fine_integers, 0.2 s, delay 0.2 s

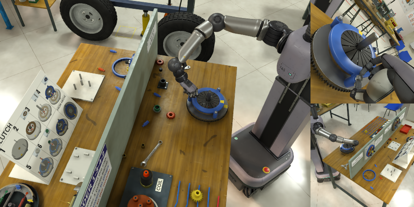R 474 -248 78, -2 5 -100, -32 95 5, 9, tips 14 23 90, 15 51 92, 6 38 53, -8 36 47. Base. Camera 1164 489 1244, -34 -53 -78, -84 54 0
47447,-24752,7782,5112,-30911,-787,895,1387,2272,9032,1537,5060,9235,561,3795,5302,-823,3578,4680,0,0,0

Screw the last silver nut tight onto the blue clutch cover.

47230,-24687,7750,19157,-24540,-618,1115,1387,2204,9038,1443,5676,9178,562,3629,6163,-818,3368,5442,-14,6,-3
